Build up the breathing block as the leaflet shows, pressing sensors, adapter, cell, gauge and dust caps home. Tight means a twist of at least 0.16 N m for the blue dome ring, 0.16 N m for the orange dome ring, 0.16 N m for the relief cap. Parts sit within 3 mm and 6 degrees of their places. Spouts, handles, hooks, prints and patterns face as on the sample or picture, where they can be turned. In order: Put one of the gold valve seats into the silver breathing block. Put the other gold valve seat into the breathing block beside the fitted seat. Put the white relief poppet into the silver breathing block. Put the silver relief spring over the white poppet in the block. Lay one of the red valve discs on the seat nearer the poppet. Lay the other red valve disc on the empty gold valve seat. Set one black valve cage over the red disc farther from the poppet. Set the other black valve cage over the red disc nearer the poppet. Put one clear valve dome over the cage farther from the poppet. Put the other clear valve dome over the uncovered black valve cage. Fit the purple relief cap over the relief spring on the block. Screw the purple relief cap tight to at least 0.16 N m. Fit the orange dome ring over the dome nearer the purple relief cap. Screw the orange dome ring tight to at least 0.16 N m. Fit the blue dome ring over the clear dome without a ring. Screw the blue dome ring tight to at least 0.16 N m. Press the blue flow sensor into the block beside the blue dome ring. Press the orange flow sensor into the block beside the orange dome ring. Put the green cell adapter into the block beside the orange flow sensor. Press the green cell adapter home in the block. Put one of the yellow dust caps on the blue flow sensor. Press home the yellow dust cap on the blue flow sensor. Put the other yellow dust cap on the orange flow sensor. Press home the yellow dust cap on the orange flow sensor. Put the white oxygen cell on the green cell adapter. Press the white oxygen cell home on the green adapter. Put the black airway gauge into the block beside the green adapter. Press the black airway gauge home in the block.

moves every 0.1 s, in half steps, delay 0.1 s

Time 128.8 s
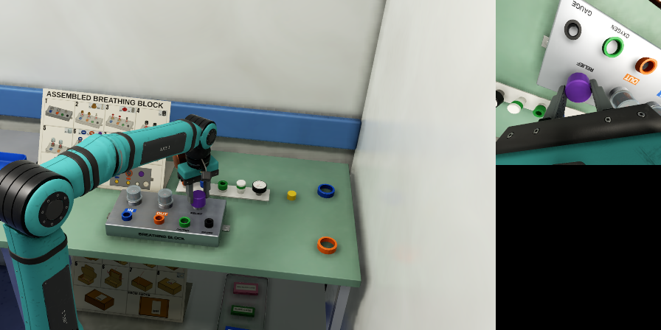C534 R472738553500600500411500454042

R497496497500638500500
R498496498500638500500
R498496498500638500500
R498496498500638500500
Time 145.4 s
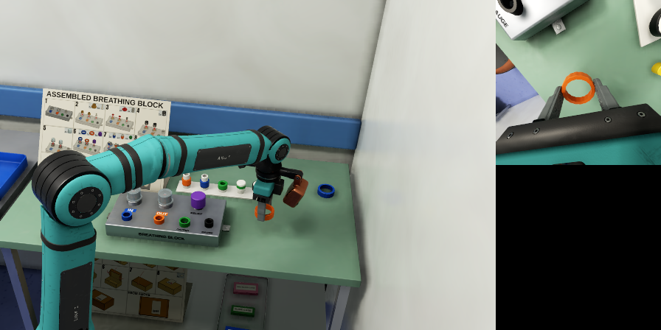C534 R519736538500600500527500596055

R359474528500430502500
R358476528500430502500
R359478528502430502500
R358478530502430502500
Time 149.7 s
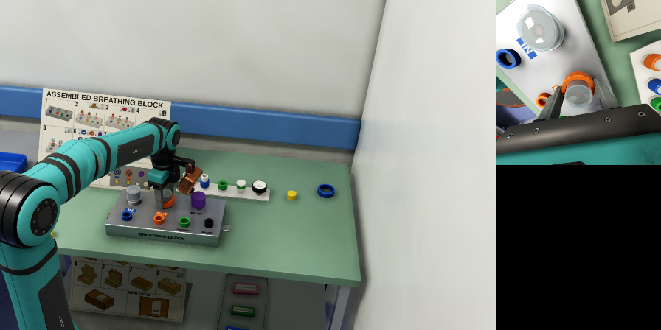C534 R447742554500600500542500591055

R499504498500632500500
R499504498500632500500
R498502499500630500500
R498502499500614500500
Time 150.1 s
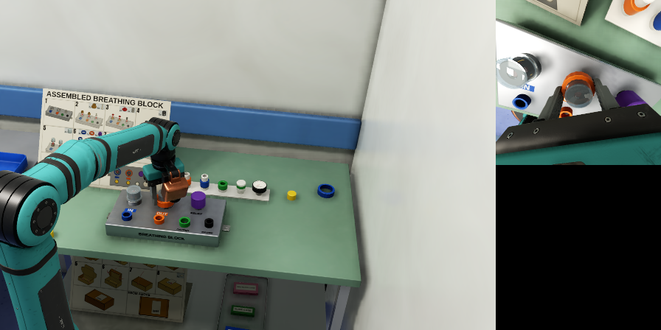C534 R447742554500600500592500540055

R498502499500594500500
R500502500500560500500
hold
hold
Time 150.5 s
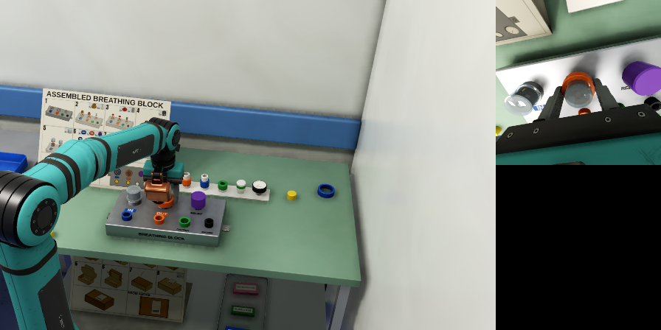C534 R447742554500600500600500493055

hold
R500502500500502500500
hold
hold
R498502500500500500512
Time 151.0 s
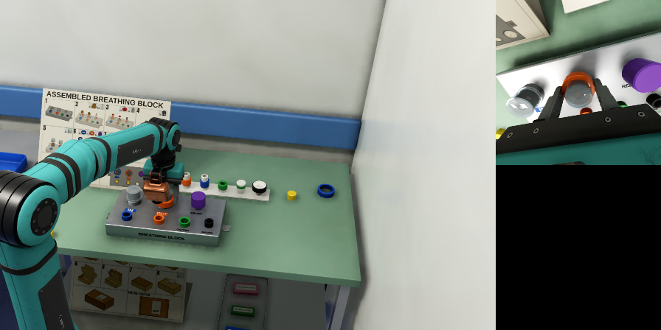C534 R447742554500600500599500490055

hold
hold
hold
R500496496502484500500
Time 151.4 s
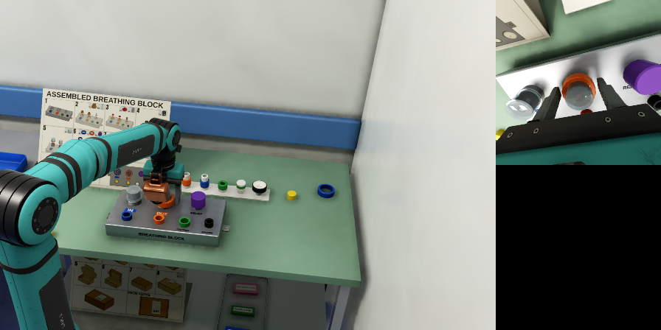C534 R447743554500600500599500490067

R500498496502456500500
R500498496500420500500
R500498498500390500500
R500498498500372500500
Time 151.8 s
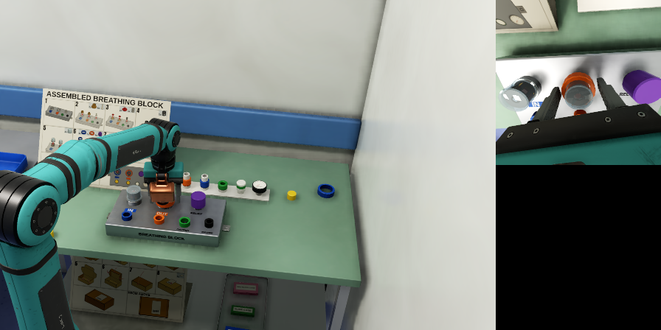C534 R447743554500600500599500516067

R499496498500364500500
R499496497500360500500
R498496499501358498500
R499498499501358499500
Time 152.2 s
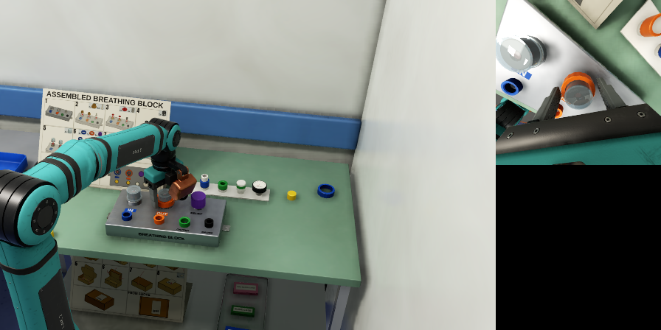C534 R447743554500600500562501579067

R499498498502358499500
R499498498500358500500
R500498498500358500500
R498498498500360500500
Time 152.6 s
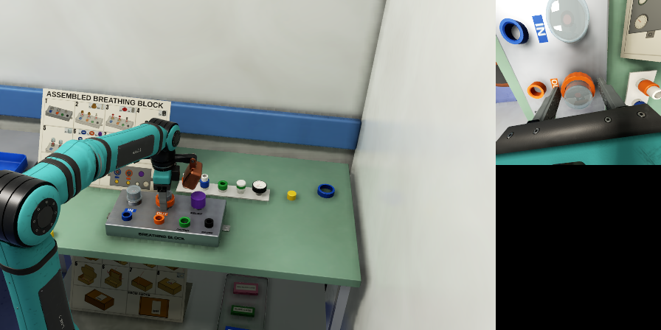C534 R447743554500600500488500599067

R498498498500360500500
R499498497500358500500
R499498497500358500500
R499498499501358501500
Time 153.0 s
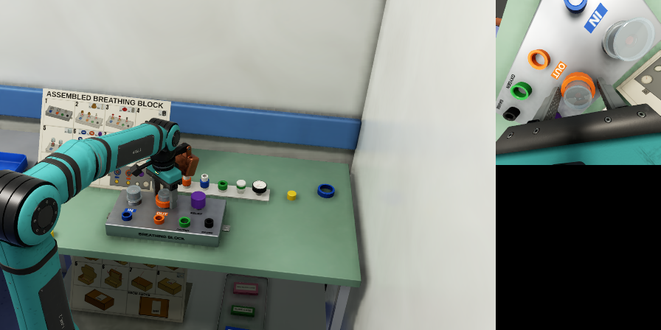C534 R447743554500600500422500562067

R499496498501358502500
R499496498501358502500
R500496498500358500500
R500498498500360500500
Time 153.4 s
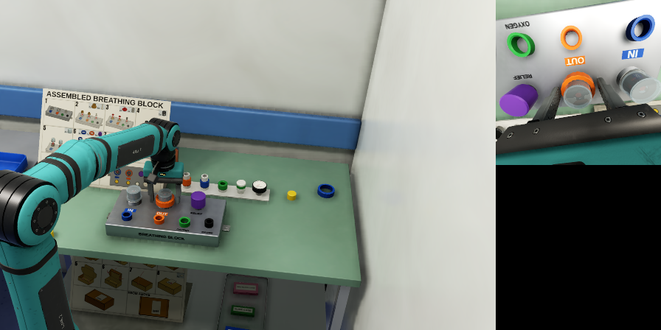C534 R447743554500600500401500488067

R498498498500360500500
R499498497500360500500
R499498497500358500500
R499498499500358500500
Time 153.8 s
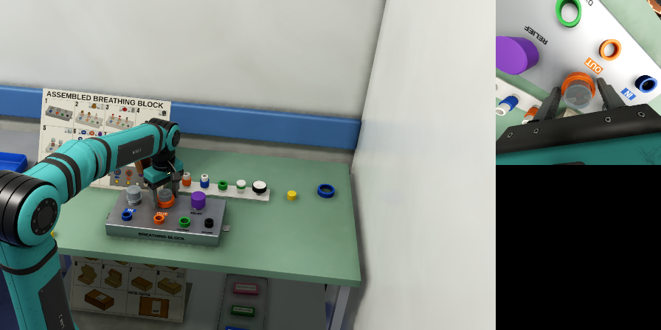C534 R447743554500600500437500422067

R499498498500358500500
R499498498500358500500
R500498498500358500500
R500498498500368500500
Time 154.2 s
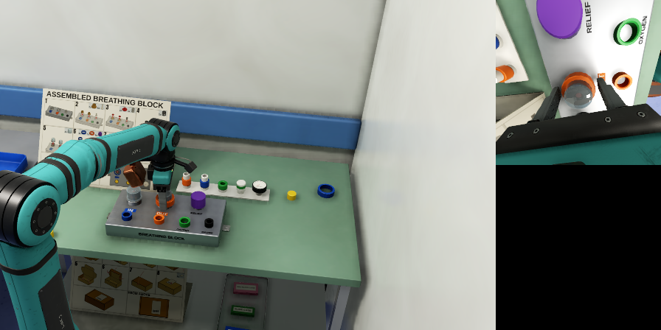C534 R447743554500600500511500401067

R498498498500388500500
R498498499500418500500
hold
hold
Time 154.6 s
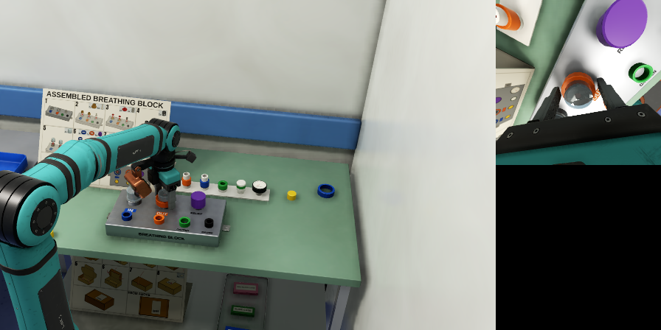C534 R447743554500600500565500424067

R500496497500494500500
R500496497
hold
hold
R499498499500500500482
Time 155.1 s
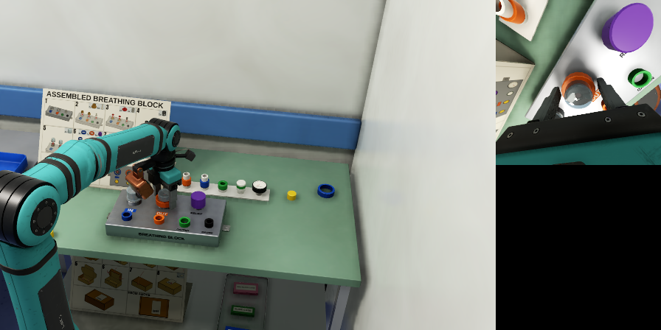C534 R447743554500600500569500427067

R499498499500506500500
R499498499500530500500
R499498499500562500500
R498498499500596500500
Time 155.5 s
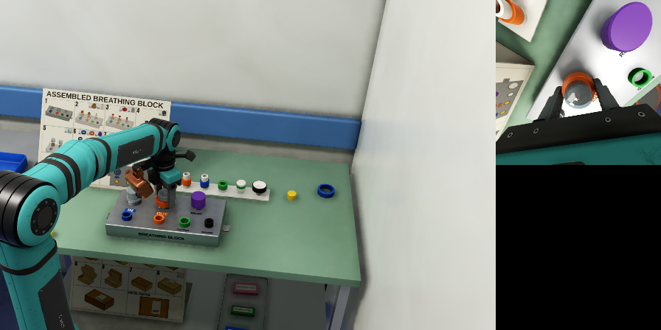C534 R447743554500600500566500425055

R498498499500620500493
R498498499500634500504
R498498499500640500500
R498498498500642500500
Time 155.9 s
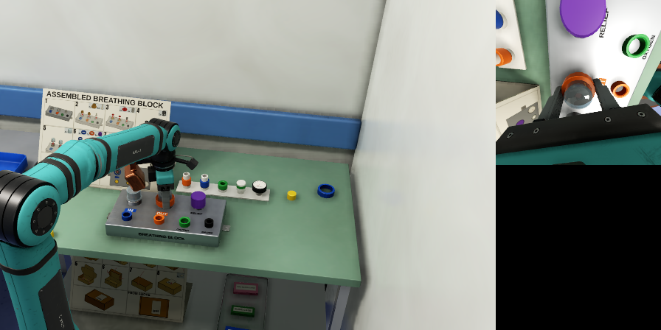C534 R447743554500600500513500401055

R498498498500642500500
R499498498500642500500
R499498498500642500500
R499496498500642500500
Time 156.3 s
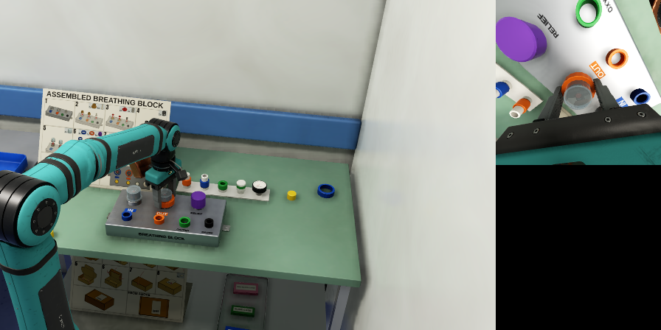C534 R447743554500600500440500420055

R499496499500642500500
R498496499500642500500
R498496499500642500500
R498496500502640500500
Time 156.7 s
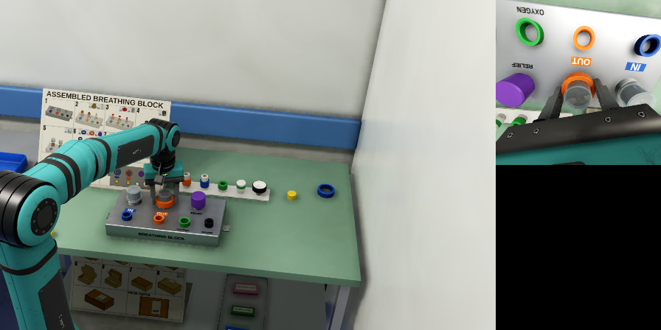C534 R447743554500600500401500486055

R500496500502640500500
R500496500502642500500
R500496500500642500500
R500496500500642500500
